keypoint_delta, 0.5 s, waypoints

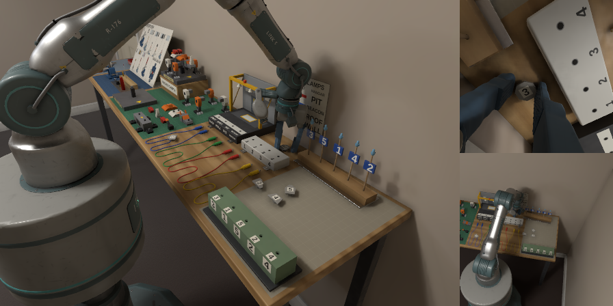R 153 478 823, -7 100 6, -97 -9 24, 35. Base. Camera 1313, -1 52 85, 100 2 0

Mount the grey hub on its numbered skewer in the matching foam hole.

R500499497487501517487494517 B500500500
